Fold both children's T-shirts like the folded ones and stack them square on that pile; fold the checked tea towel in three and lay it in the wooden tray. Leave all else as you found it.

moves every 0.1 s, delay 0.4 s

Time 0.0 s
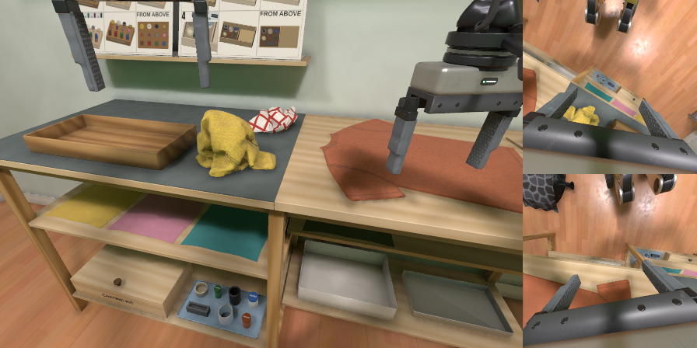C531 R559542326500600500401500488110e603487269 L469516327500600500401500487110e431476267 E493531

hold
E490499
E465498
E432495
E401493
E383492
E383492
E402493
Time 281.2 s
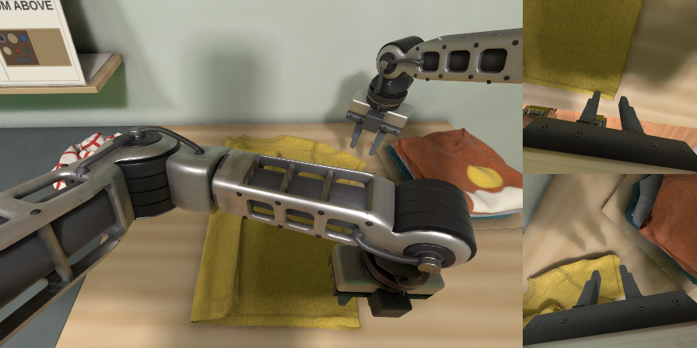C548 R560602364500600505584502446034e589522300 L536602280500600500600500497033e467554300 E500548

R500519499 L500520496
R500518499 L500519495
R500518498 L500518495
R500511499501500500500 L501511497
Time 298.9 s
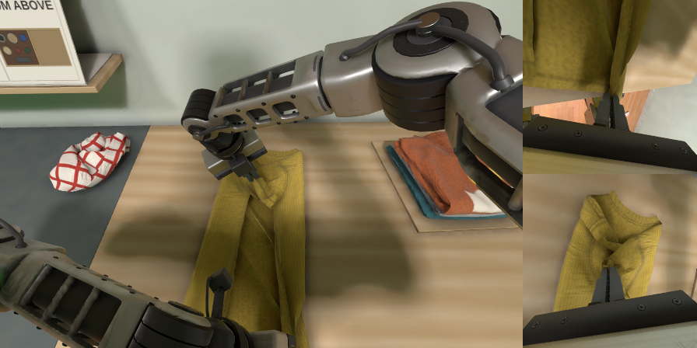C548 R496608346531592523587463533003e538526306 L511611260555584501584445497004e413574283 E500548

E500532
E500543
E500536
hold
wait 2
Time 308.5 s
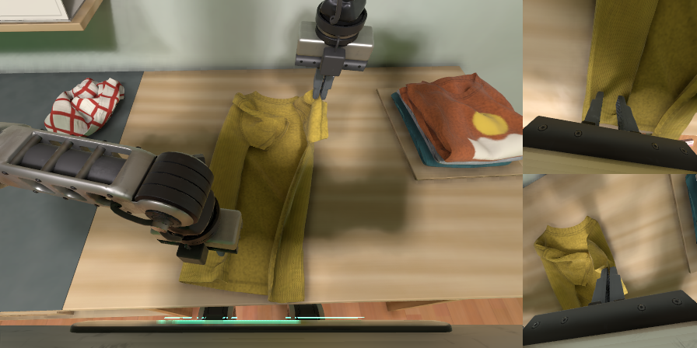C558 R529585349500600509599501486003e585511304 L479611282500600501599500487024e408555293 E500558

R506499499499503500500
hold
R501500500
hold
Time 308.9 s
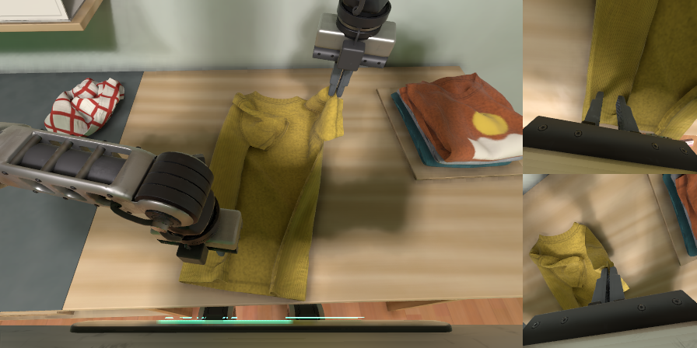C558 R536583348500600507597501476003e590510301 L479611282500600501599500487024e408555294 E500558

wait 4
R493499502501498499500
R486499503502496498500
R480499505502493497500
R476499506502492496500
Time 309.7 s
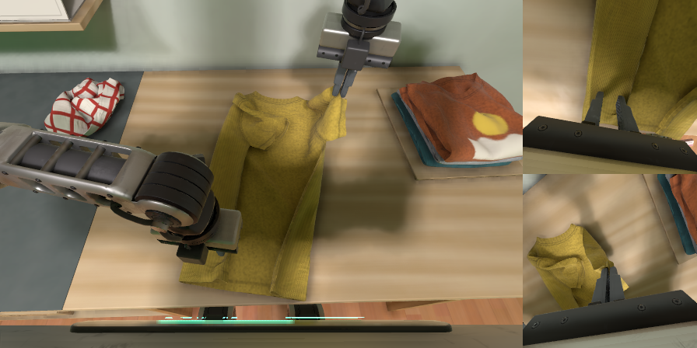C558 R538582348501600506597501474003e591510300 L479611282500600501599500487024e408555293 E500558

R474499506503491496500
R474500505503491496500
R475503505502492496500
R476507505502492495500e470500508
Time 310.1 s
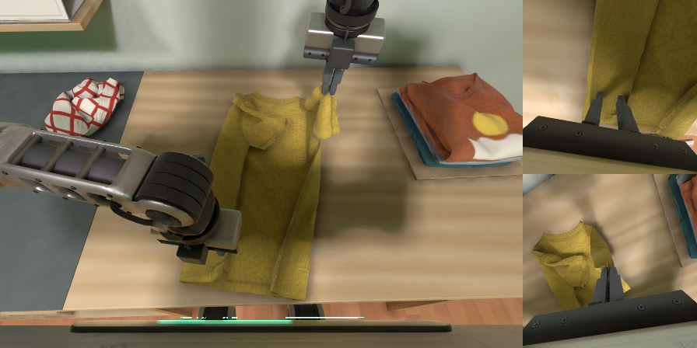C558 R531582350503600509598498482003e587510302 L479611282500600501599500487024e408555294 E500558

R476512504502492494500
R477514504502493494500
R479516503502493494500
R481517503502492495500
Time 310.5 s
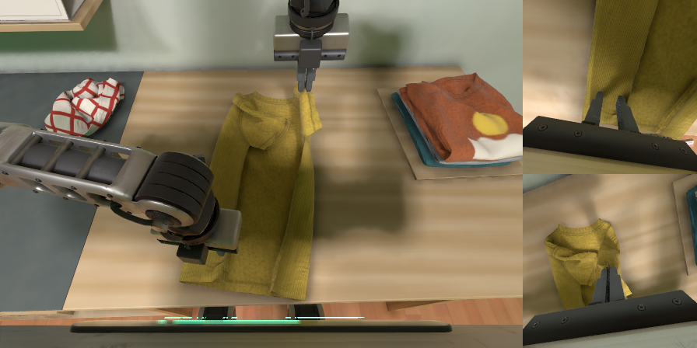C558 R520583352508599513600492494003e576510306 L479611282500600501599500487024e408555294 E500558

R483518503501493494500
R485519503501493493500
R485522502501493493500
R487523502501493494500
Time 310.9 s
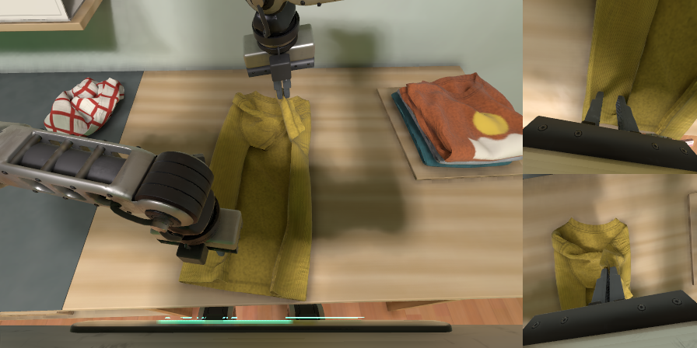C558 R511589353516597517598483505003e562512309 L479611282500600501599500487024e408555294 E500558

R491520501501495495500
R494515501501496496500
R497508501
R499503500
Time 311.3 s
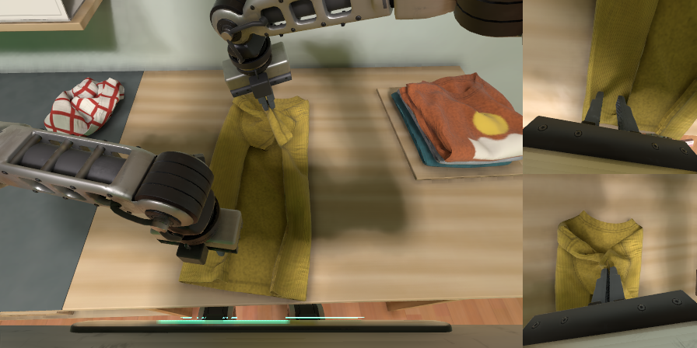C558 R504598355523595520595474515003e551518310 L479611282500600501599500487024e408555294 E500558

hold
R500500500
hold
hold
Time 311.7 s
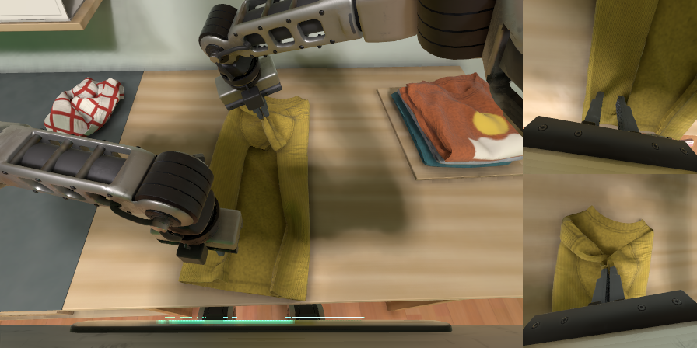C558 R502603355527594522593469519003e544523310 L479611282500600501599500487024e408555294 E500558

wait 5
R496502500500499499500
R493504500499499499500
hold
R498501500
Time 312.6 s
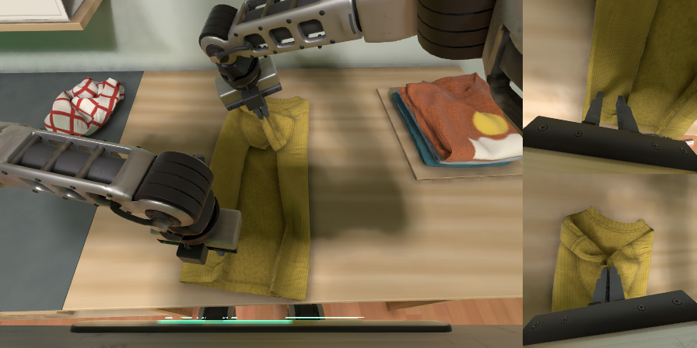C558 R502603355527594522593469519003e544523310 L479611282500600501599500487024e408555294 E500558

hold
hold
hold
hold
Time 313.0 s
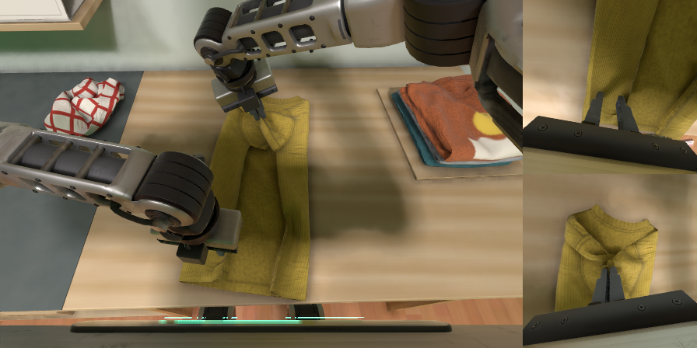C558 R500604355527594521593468520003e542524309 L479611282500600501599500487024e408555294 E500558

R500500500500500500517
hold
hold
hold
hold
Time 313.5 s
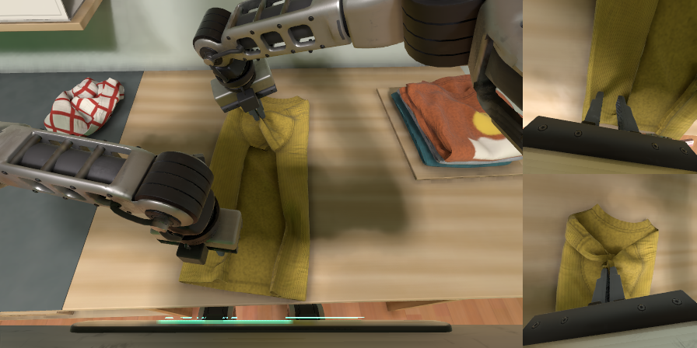C558 R500604355527594521593469520003e542524309 L479611282500600501599500487024e408555294 E500558

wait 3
R493499499 L501493500499500500506
R487498497 L504486501
R487496497500498500500 L509484502
R493493499499496500500 L516486502500501500500
R498488501498493501500 L524488503
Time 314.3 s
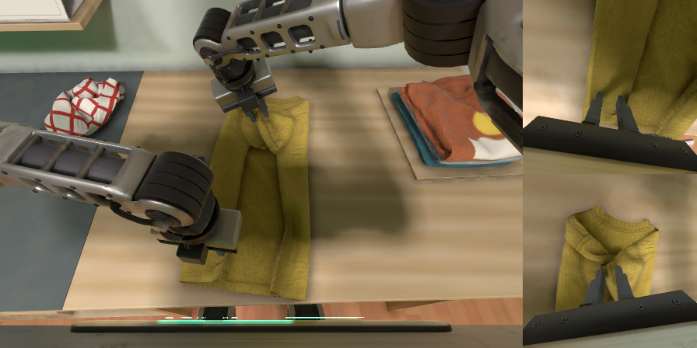C558 R499604355527594521593469520020e542524309 L479610282500600501599500487024e408555294 E500558

R501484502498492502500 L529491504
R503482502498491502500 L530494504
R504484502498490501500 L528496503
R505489502497489501500 L523498502
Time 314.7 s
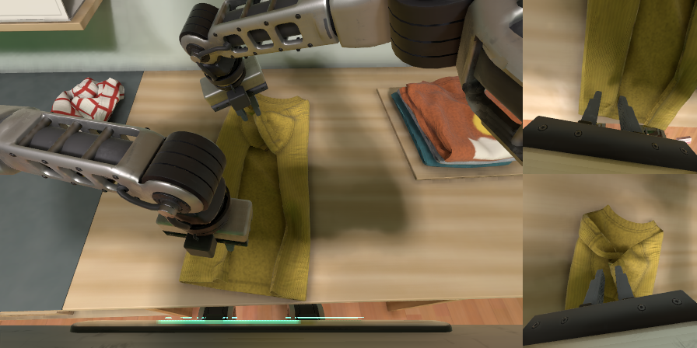C558 R495602354526594522592469524020e539524308 L484604283500600500599500486030e413553297 E500558

R506492502496487502500 L518500501
R507494502496485502500 L515500500
R509495503496484501500 L515500500
R510495503496484501500 L514501499
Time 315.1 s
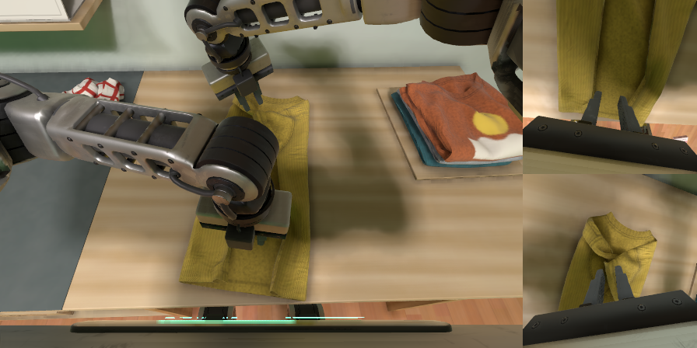C558 R496595355521595522588472538020e544519309 L497601284500600500599500486030e426554302 E500558

R512495503496484502500 L513501499
R514496504496484502500 L511501500
R515496504496484502500 L511501500
R516497504496484501500 L510501499
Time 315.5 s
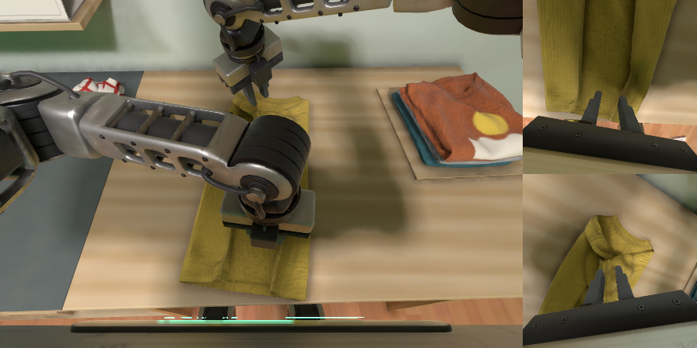C558 R499593356515597520579476556020e550517310 L503601284500600500599500486030e434554304 E500558

R518498504496484501500 L508502499
R520498504496484501500 L506502499
R521499504497485502500 L505502499
R518499504497488502500 L504502499
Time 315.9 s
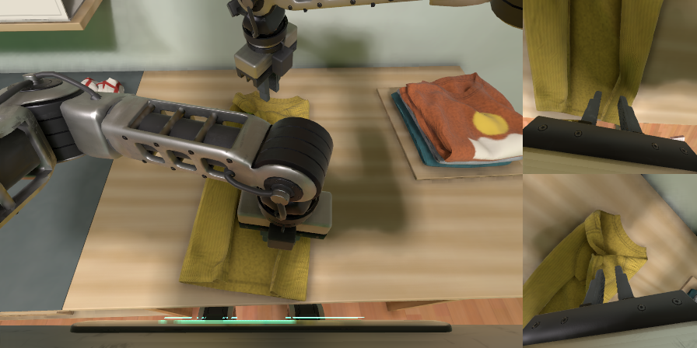C558 R506590358507598517562483577020e559517310 L508602284500600500599500486030e439555304 E500558

R514500503497491501500 L502502499
R507500501499495500500
R502500500500498500500
L500500500
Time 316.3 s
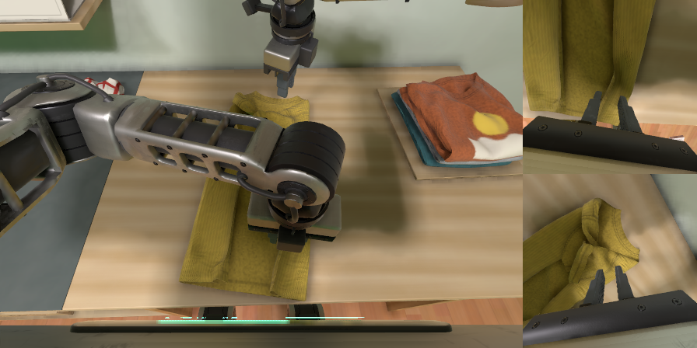C558 R514590359501599513543488589020e568517309 L511603284500600500599500486030e442555304 E500558

hold
hold
hold
L500506504
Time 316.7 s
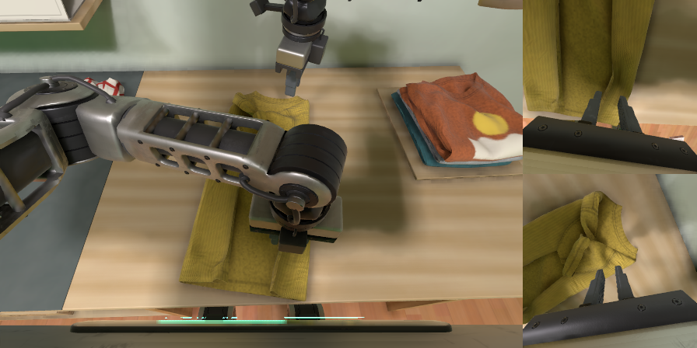C558 R517590360500599511537490592020e571518309 L511603283500600500599500486030e443556304 E500558

L500513509500501500500
L499516511
L500514510
L500508507
L500503502
hold
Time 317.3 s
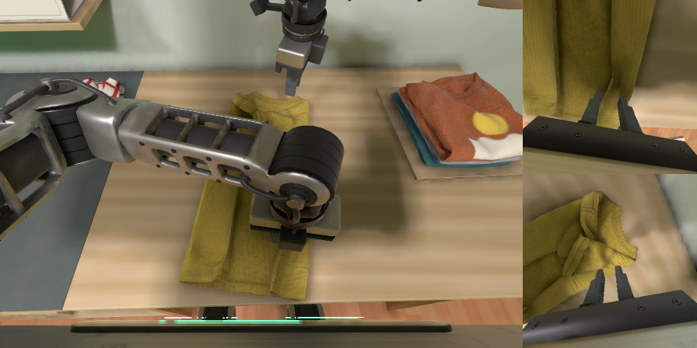C558 R517590360500599511537490592020e571518309 L511606285500600500599500485030e442556304 E500558

hold
hold
hold
L500500500500500500497
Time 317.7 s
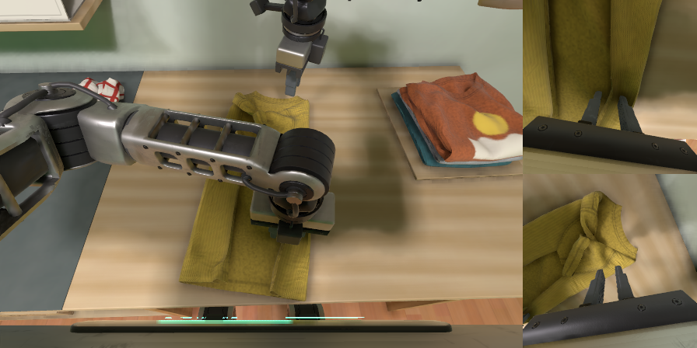C558 R517590360500599511537490592020e571518309 L511610288500600500599500485030e441557303 E500558

hold
L500500500500500500497
hold
L500500500500500500497
hold
L500500500500500500497
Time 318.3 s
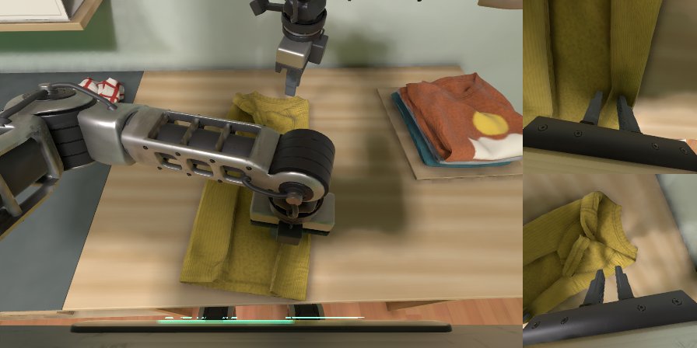C558 R517590360500599511537490592020e571518309 L511610288500600500599500485027e441557303 E500558

hold
L500500500500500500497
hold
L500500500500500500497
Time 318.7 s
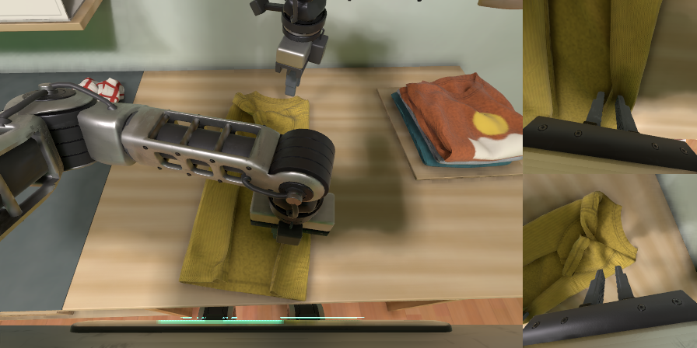C558 R517590360500599511537490592020e571518309 L511610288500600500599500485021e441557303 E500558

hold
L500500500500500500497
hold
L500500500500500500497
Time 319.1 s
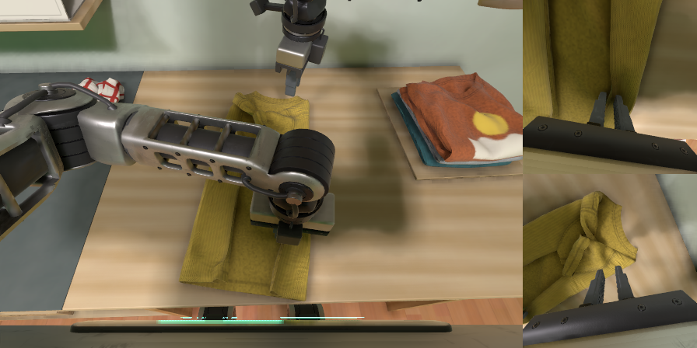C558 R517590360500599511537490592020e571518309 L511610288500600500599500485015e441557303 E500558

hold
L500500500500500500497
hold
hold
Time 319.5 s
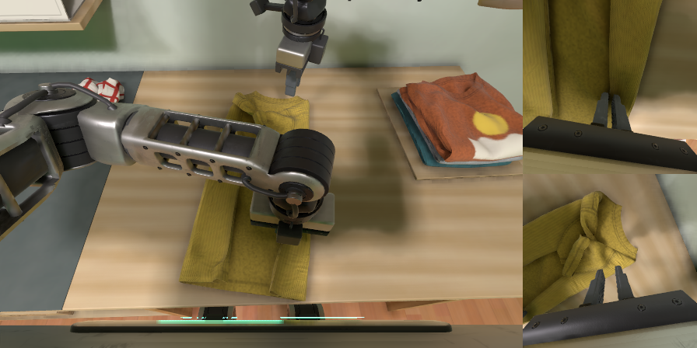C558 R517590360500599511537490592020e571518309 L511610288500600500599500485008e441557303 E500558

L500500500500500500507
hold
hold
hold
hold
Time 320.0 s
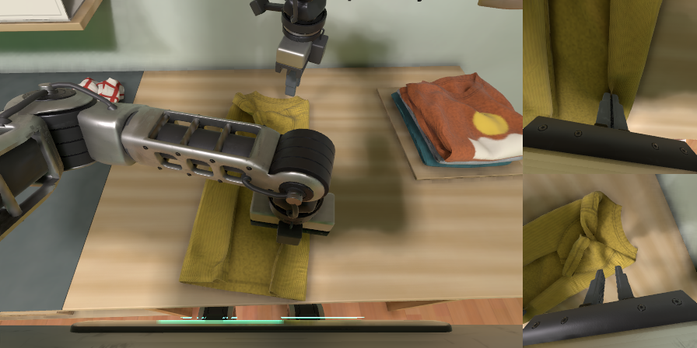C558 R517590360500599511537490592020e571518309 L511610288500600500599500485002e441557303 E500558

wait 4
L498497501499500497500
L495495501499499493500
L492494501498499489500
L490494501498500487500
L489497501498500485500
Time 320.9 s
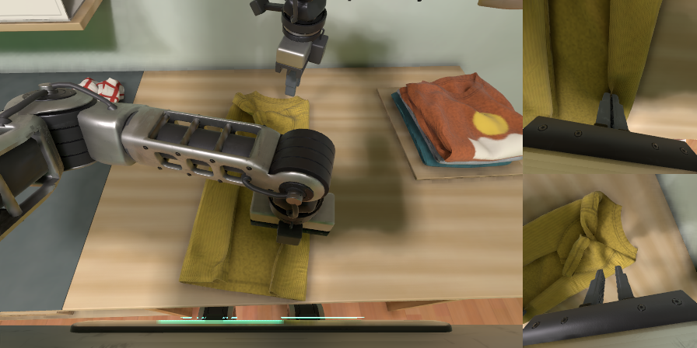C558 R517590360500599511537490592020e571518309 L511610288500600500599500485002e441557303 E500558

L490501500498500485500
L491503499498500487500
L493503500499500490500
hold
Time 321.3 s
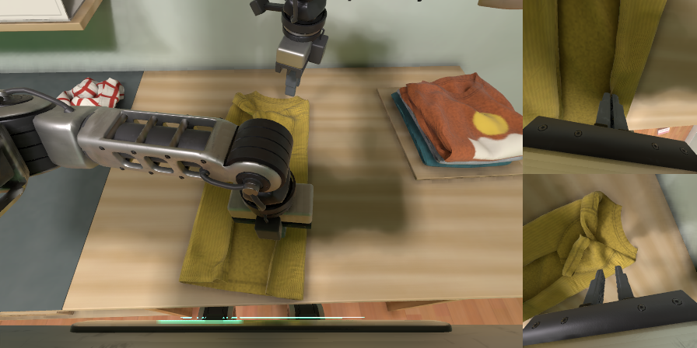C558 R517590360500599511537490592020e571518309 L508607289517599497598483486002e429558301 E500558

L499501500
L500500500500500500500
hold
hold
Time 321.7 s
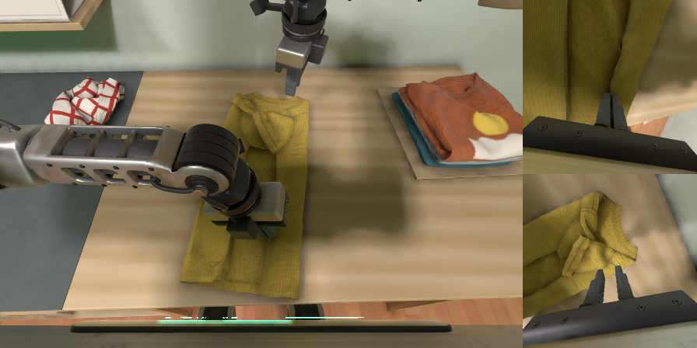C558 R517590360500599511537490592020e571518309 L504608288534594495593466487002e414560294 E500558

L500500500500500500514
hold
hold
hold
hold
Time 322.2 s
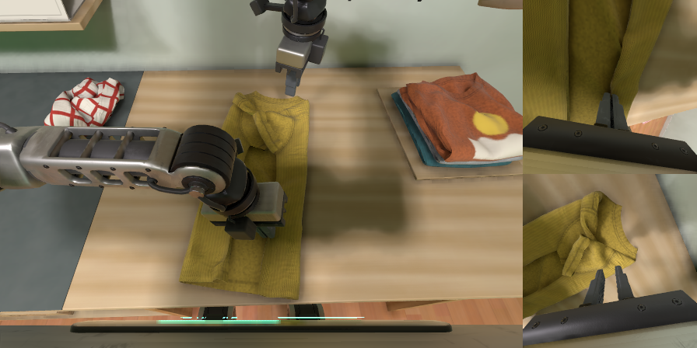C558 R517590360500599511537490592020e571518309 L504608288534594495593466487002e413560293 E500558

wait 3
L495497501e494494500
L490495502
L492496501
hold
hold
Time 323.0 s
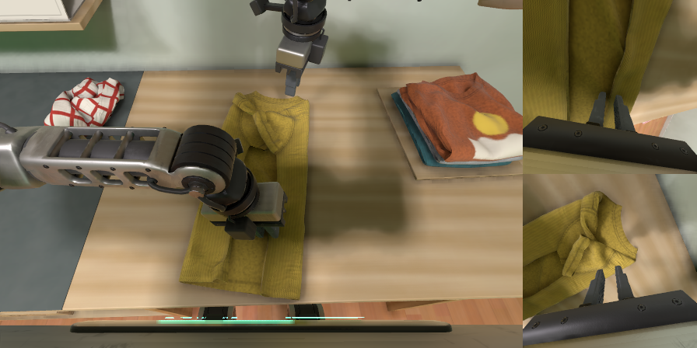C558 R517590360500599511537490592020e571518309 L504608288534594495593466487016e413560293 E500558

hold
R500500500
hold
L500500501
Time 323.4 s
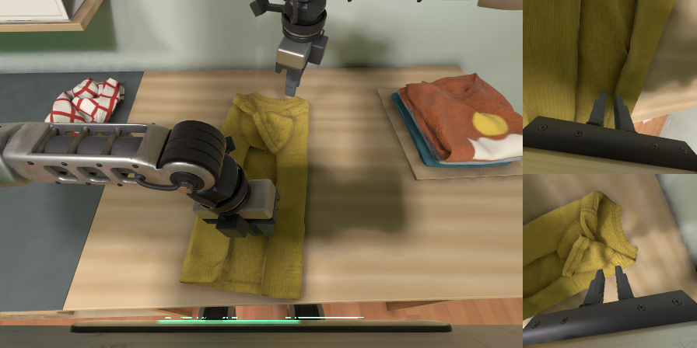C558 R517590360500599511537490592020e571518309 L501607289534594495593466487016e410558293 E500558

hold
hold
L499500500
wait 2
R501501501500500500526 L495490506499497502530
R502502501 L490479514499494504500
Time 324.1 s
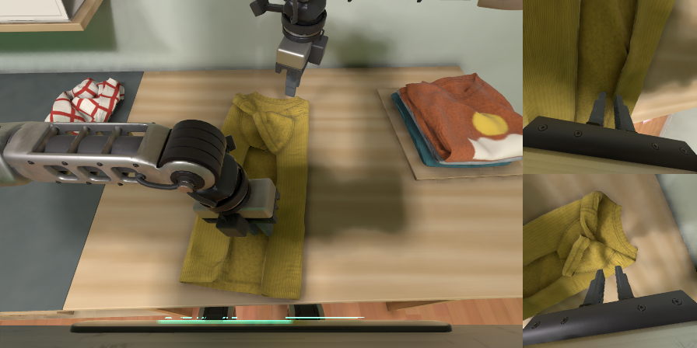C558 R517590360500599511537490592020e571518309 L501607289534594495593466487016e410558293 E500558

R504504501 L485472522498491507500
R504504502 L483472526498488508500
R504504502499498501500 L485480529497486507500
R504503501499496502500 L487490530497484504500
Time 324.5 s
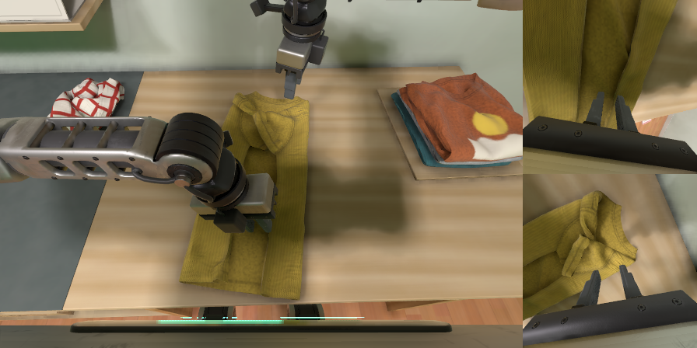C558 R517590360500599511537490592045e571518309 L500604291532595496594467490037e410557293 E500558

R504503501499495502500 L489495530496483502500
R502503501498495502500 L490496530497482502500
R502503501498495502500 L491497531497482503500
R503503501499495503500 L493498531497482502500
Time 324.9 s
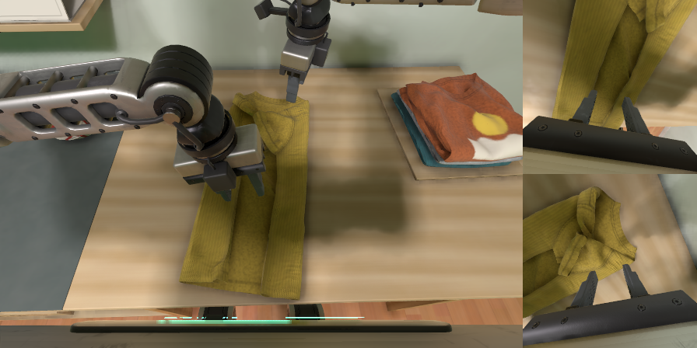C558 R519592361499599511536491593046e572519309 L494595301524597497597476505046e409550296 E500558

R504503502499495503500 L493498530497483502500
R503503501498495502500 L493498530497483502500
R502502501498495502500 L494498530497483502500
R502502501499495503500 L495499530497482502500
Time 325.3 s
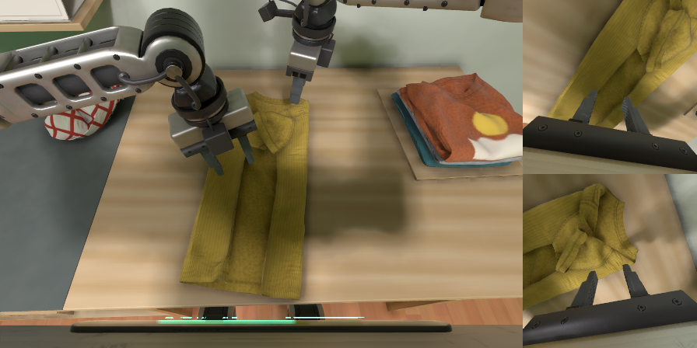C558 R520593361495600508528494596046e574521309 L489593315521598498592481535046e408547297 E500558

R503502501499495503500 L495499529497482503500
R503503501498495502500 L495500529497483503500
R502503501498496502500 L496500529497483502500
R501503501499497501500 L497501528497482501500
